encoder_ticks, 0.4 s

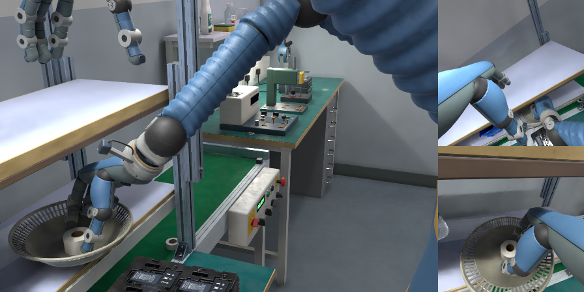R joints 116 -9 38 77 75 39 -37, 852 122 987, 24 40 -88, 86 -51 0, 49, tips 27 23 198, 27 126 200, 11 71 109, -18 66 97. L joints 137 26 69 81 101 75 -128, 747 139 1395, 0 0 -100, -100 0 0, 154, tips 26 17 196, 37 -167 198, 7 -168 200, -22 -169 194. Torso joints 303. Camera 222 790 1509, 37 -86 -35, -92 -39 -2
3373,1946,2479,2928,2902,2491,1631,49,27,23,198,27,126,200,11,71,109,-18,66,97,3608,2344,2832,2970,3203,2902,590,154,26,17,196,37,-167,198,7,-168,200,-22,-169,194,303

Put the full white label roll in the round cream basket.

3433,1964,2485,3024,2851,2517,1740,50,27,23,198,27,127,200,11,70,119,-18,65,106,3608,2344,2832,2971,3203,2903,591,154,26,17,196,37,-167,198,7,-168,200,-22,-169,194,303
